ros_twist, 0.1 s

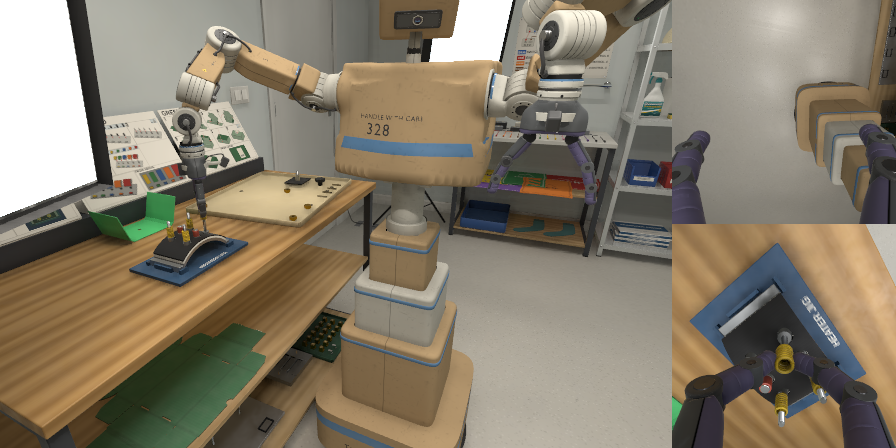R 390 -451 134, 0 0 -100, 64 77 0, 10, tips 0 -13 145, 0 13 146. L 389 332 285, 0 0 -100, 0 -100 0, 126, tips 0 75 146, 0 -74 147. Base. Camera 1097 302 485, -83 -41 -38, -44 90 -2

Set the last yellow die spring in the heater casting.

right_twist: {linear: {x: -0.005, y: 0.001, z: -0.025}, angular: {x: 0.00, y: 0.00, z: 0.00}}
right_gripper: {position: 0.000}
right_thumb: {thumb_x: 0.000, thumb_y: 0.000, thumb_z: 0.000}
right_index: {index_x: 0.000, index_y: 0.000, index_z: 0.000}
left_twist: {linear: {x: 0.000, y: 0.000, z: 0.000}, angular: {x: 0.00, y: 0.00, z: 0.00}}
left_gripper: {position: 0.126}
left_thumb: {thumb_x: 0.000, thumb_y: 0.000, thumb_z: 0.000}
left_index: {index_x: 0.000, index_y: 0.000, index_z: 0.000}
cmd_vel: {linear: {x: 0.000, y: 0.000}, angular: {z: 0.00}}
